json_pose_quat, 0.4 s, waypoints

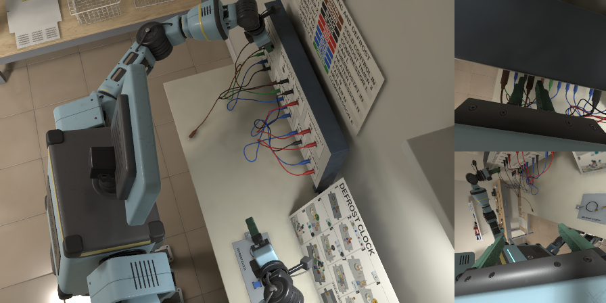R 407 -232 388, 2 84 -55, 23 -54 -81, 110. L 667 432 265, 38 -1 -92, 1 -100 1, 23. Base. Camera 257 -527 1623, 10 41 -91, 96 -29 -2
{"right": {"position": [0.407, -0.232, 0.388], "rotation": [0.472, -0.874, -0.098, -0.062], "gripper": 0.110}, "left": {"position": [0.667, 0.432, 0.265], "rotation": [0.006, 0.981, 0.005, 0.194], "gripper": 0.023}, "base": [0.000, 0.000, 0.000]}

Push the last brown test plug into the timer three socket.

{"right": {"position": [0.407, -0.232, 0.387]}, "left": {"position": [0.626, 0.434, 0.275], "rotation": [0.006, 0.980, 0.006, 0.197]}}
